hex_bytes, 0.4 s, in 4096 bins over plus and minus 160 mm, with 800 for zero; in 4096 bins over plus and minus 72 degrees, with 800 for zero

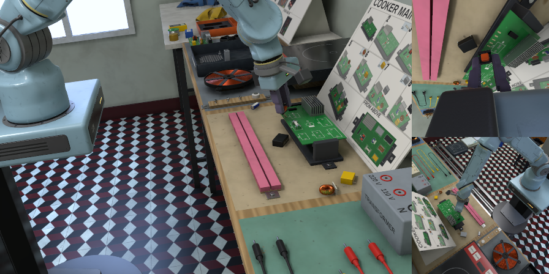R 128 387 887, 21 98 2, 64 -15 75, 19. Camera 469, -5 45 89, 99 10 0

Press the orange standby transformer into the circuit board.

74591B7F378071D46AFFF
